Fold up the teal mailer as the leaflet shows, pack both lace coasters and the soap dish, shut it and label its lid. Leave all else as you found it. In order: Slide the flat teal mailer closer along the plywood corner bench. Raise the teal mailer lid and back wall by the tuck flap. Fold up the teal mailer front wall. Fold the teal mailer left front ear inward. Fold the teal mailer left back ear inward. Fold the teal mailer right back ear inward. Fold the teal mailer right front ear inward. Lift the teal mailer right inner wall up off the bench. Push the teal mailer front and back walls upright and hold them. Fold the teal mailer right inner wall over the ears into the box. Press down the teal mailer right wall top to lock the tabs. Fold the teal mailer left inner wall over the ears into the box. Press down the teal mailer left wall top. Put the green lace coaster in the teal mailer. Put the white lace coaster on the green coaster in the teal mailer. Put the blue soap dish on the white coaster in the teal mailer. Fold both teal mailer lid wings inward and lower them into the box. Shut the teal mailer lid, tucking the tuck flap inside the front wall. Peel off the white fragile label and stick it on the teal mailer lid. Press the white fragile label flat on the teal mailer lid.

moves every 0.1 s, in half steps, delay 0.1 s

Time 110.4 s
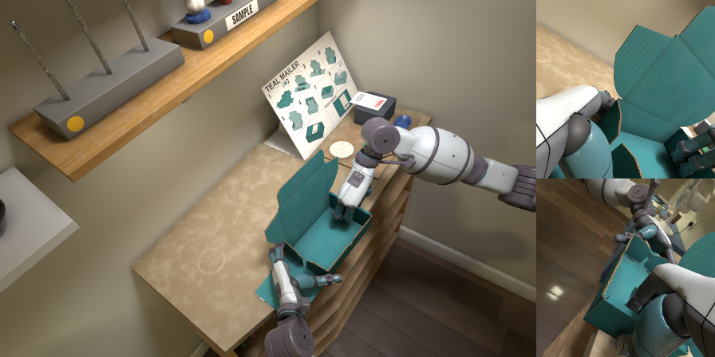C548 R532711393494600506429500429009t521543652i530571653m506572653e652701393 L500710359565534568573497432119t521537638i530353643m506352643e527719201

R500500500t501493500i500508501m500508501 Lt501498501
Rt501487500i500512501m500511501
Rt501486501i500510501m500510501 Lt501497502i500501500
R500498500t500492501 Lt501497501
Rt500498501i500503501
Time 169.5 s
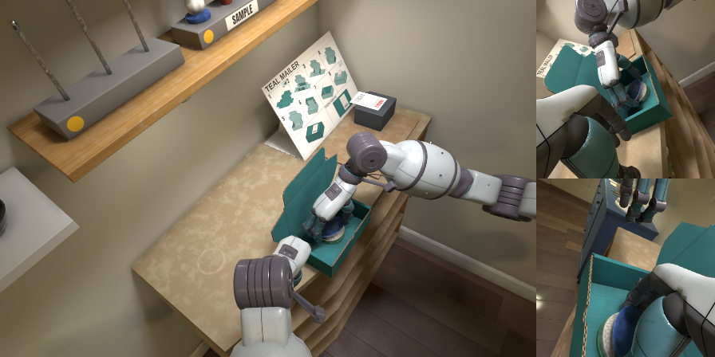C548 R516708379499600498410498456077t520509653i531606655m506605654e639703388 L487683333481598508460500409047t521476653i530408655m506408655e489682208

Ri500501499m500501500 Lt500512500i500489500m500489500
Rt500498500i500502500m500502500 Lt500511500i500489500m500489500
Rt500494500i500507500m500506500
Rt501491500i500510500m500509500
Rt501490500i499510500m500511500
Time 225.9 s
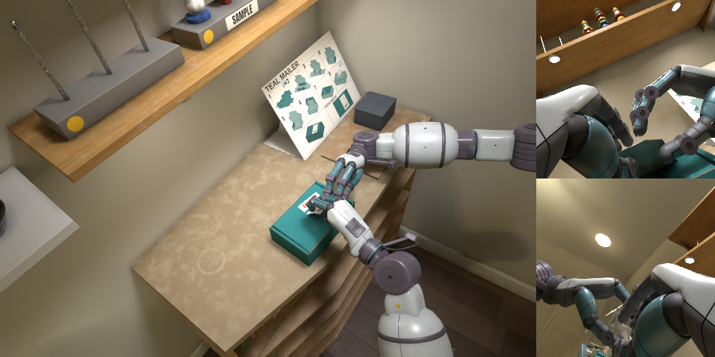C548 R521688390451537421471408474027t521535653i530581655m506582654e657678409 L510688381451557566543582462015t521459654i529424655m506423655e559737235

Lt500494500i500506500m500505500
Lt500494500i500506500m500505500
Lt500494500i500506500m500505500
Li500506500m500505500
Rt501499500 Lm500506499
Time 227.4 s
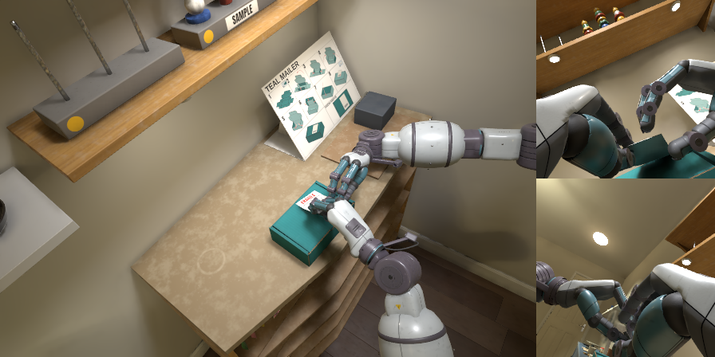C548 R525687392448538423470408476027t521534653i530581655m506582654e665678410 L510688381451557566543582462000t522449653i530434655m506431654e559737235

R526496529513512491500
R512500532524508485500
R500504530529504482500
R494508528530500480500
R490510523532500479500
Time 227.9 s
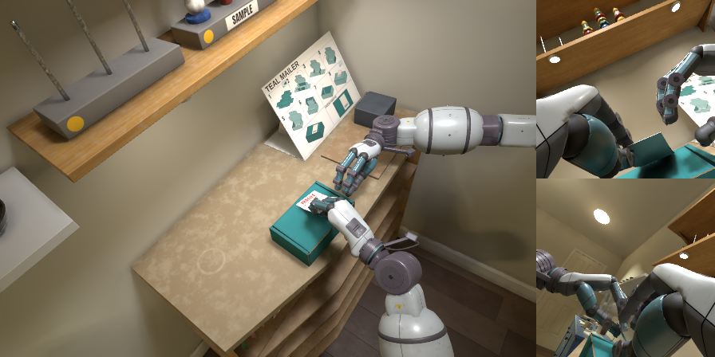C548 R529688400447556437457418463027t521534653i530581655m506581654e671667415 L510688381451557566543582462000t522449653i530434655m506431654e559737235

R488514520532500479500
R485516515532500479500
R481518510530500480500
R480520508528500481500
R482526505523500483500
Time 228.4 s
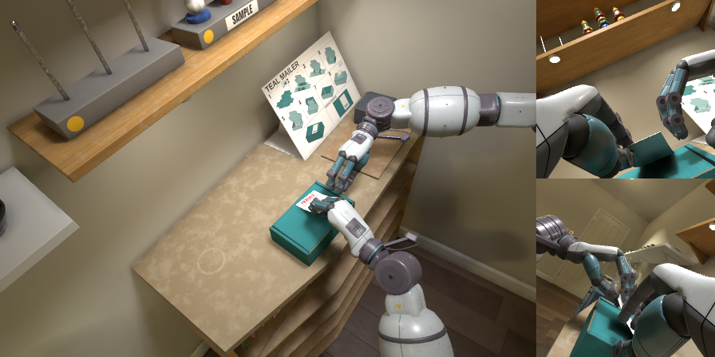C548 R526694405460581456444441442027t521534653i530581655m506581654e666654419 L510688381451557566543582462000t522449653i530434655m506431654e559737235

R490526503513500491500
R498526501
R501514502502500499500
R502506499
hold
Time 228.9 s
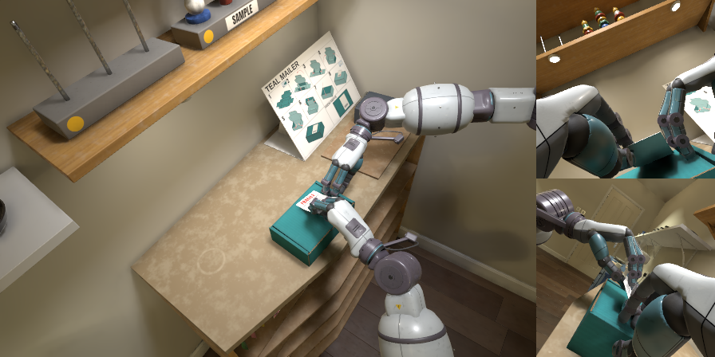C548 R524699406465587464441450437028t521534653i530581655m506583654e663653420 L511688381451557566543582462000t522449653i530434655m506431654e559737235

hold
Rm501498500 L498488496508492507500e513504502
L501480493515484512500e526506502
L502494495510484511500e525506505
Rm500498501 L499512498502486504500e516504505
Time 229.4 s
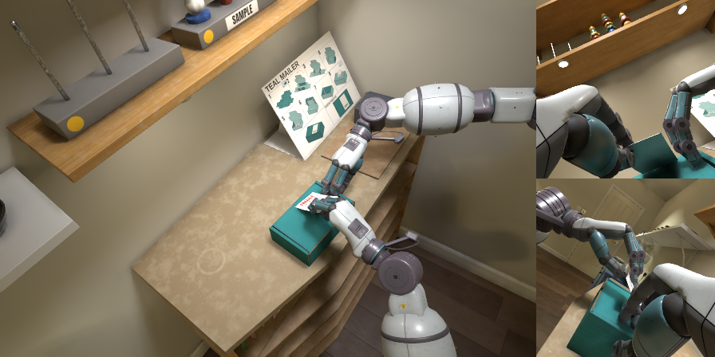C548 R524699406465587464441450437027t521534653i530581655m506582654e663653420 L510686380443550566541586471000t522449653i530434655m506431654e563738236

L496520502499492498500e498500501
L496518502498498496500e482496496
Rm500498500 L498512501496500497500e484496495
Le493498499
Rm500498500
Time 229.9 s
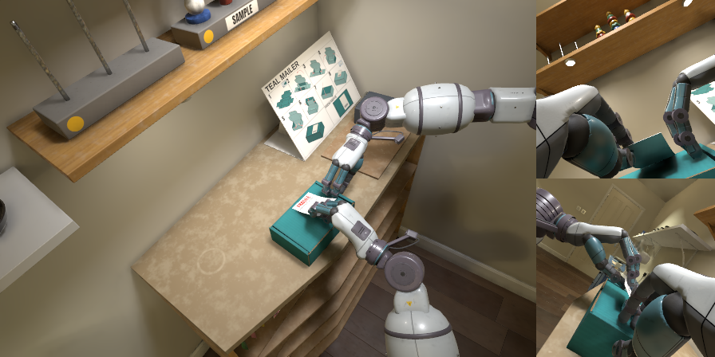C548 R524699406465587464441450437027t521534653i530581655m506582655e664653420 L510689379441551562544585471000t522449653i530434655m506431654e561737235

hold
R498504501501500497500t500501500i500498500m500496500
R492484502510506488500i499499500m500498500
R482464505519510476500t500504499i499496499m500497499
R467452502524512472500t500508498i500494498m500497498
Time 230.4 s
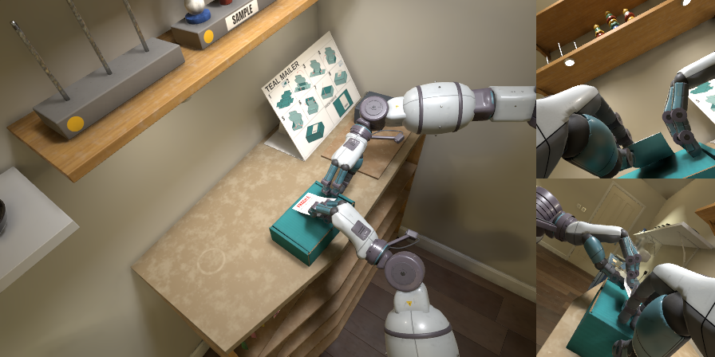C548 R523697407469590469436457436025t522535653i530580655m506580655e662646421 L510690380441551562544585471000t522449653i530434655m506431654e561738235

R451456492524512472500t501509498i500494498m500497498e440410511
R427468477524512472500t500500501i500501501m500500501e413414502
R412480465523512475500t500496501i500503501m500501501e393422493
R420500451520510478500t500499500i500500501m500499500 Le488498495
R441514447515508485500t500498501i500501500m500499500 L500502500503500501500e479494491
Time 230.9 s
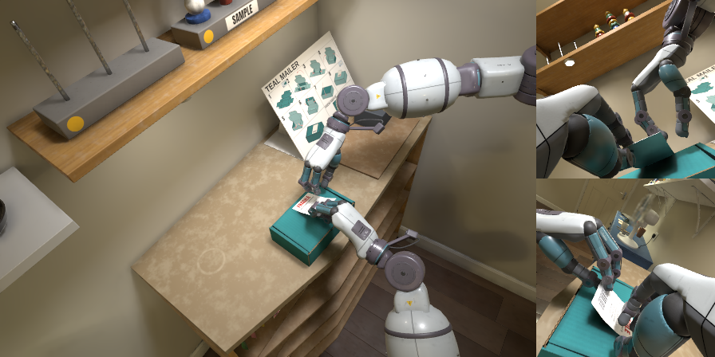C548 R506689402492599492422489438019t522539653i530578654m506578655e638625421 L509690379441551562544585471000t522449653i530434655m506431654e560737235

R470528459510504493500m500501500 L502504499e477494490
R490534481m500501500 L504504500501500502500e477494491
R499528494500500500500m500501500 Le484496495
R500520500 L501502502
R500512500
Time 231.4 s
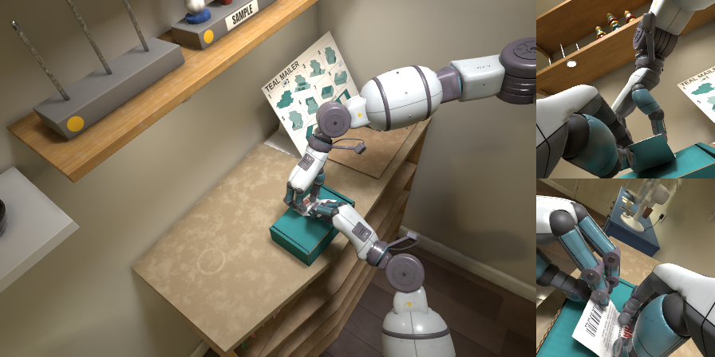C548 R501695396498600498420497440020t522538653i530578654m506578654e632624419 L510690379440550562543586472000t522449653i530434655m506431654e556736233

hold
R500514500
hold
Rt499500500
Rm500500501 Lt500491497i500507497
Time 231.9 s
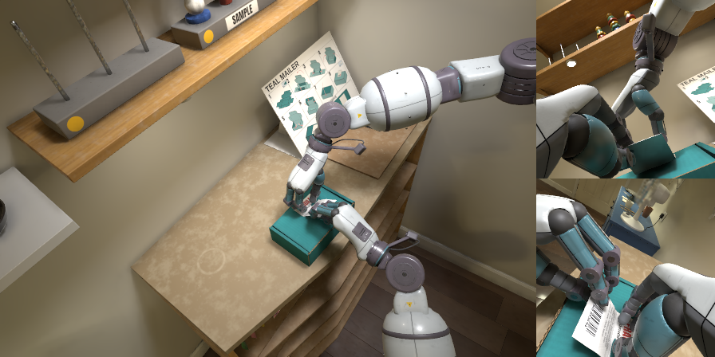C548 R501695396498600498420497440020t522538653i530578654m506578654e632624419 L510690379440550562543586472000t522449653i530434655m506431654e556736233

hold
L497500504
Rm500501501
Rt499501499
hold
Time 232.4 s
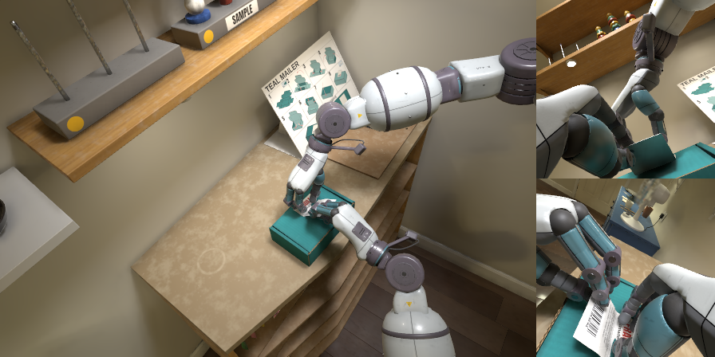C548 R501695395498600498420497440021t522537653i530578654m506578654e632624419 L510690379440550562543586472000t522449653i530434654m506431654e556736233

hold
R500510500t499502500m500502501 Lt500495499i500503499m500502499
R500508500t500502500i500499500m500501500 Lt500501500i500501500m500501500
R500506500t501505499i500497499m500499499 L504502498i500499500m500499500
Rt501506498 L508502494t500501500
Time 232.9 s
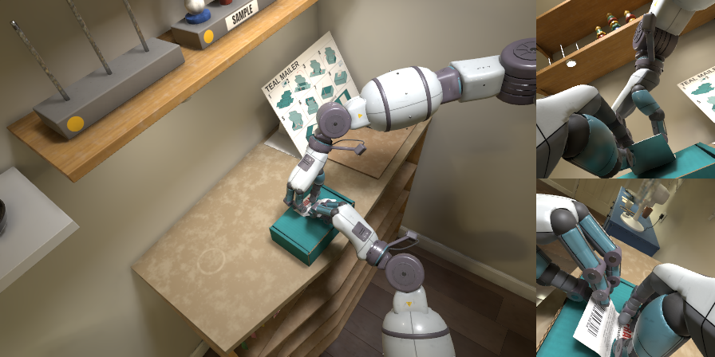C548 R501695395497600498420497440020t521537653i530578654m506578654e632624419 L510690379440550562543586472000t521450654i530433655m506431654e556736233

Rt500505499 L509502491t500501500i500499500m500498500
Rm500498500 L511498490i500498500m500498500
Rt500503500i500498500 L515496485t500505499i500495500m500495500
Rm500499500 L518498482t500510499i500491500m500492500
Rt499500500i500499500m500501500 L524498476t500512499e509502479
